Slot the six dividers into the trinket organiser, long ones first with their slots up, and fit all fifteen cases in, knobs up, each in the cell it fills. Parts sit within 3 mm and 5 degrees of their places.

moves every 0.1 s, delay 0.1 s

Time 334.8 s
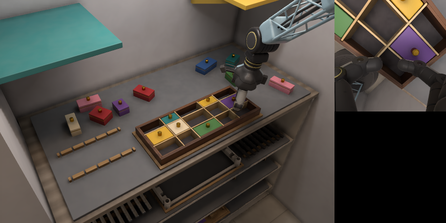C543 R570679458488599505525498597027t500474658i530623658m500524660r470625657e611534372

R528500523500471499500i500503497
R529500524500471498500
R529500524500471498500
R529501523500471499500
R529500523500471499500
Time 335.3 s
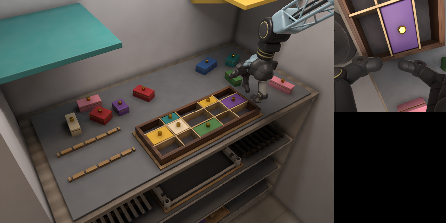C543 R586679470490599498471499596027t500474658i530622659m500524660r470625657e619537384

R529500523501471499500
R528500523501472499500
R529500523501472499500e508508515
R529500523501471499500e500508513
R528500523501471499500e499508512
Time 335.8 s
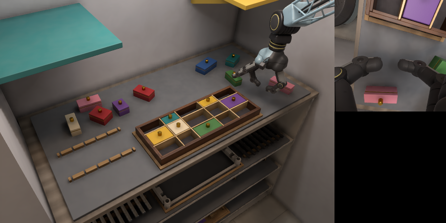C543 R602679482493600495426498567027t500474658i530622659m500524660r470625657e626542394

R529500523502471499500e500508512
R529500522502471499500e500509512
R528500522501471500500e497509512
R528501522501471500500e497510513
R528501523502471500500e497510512
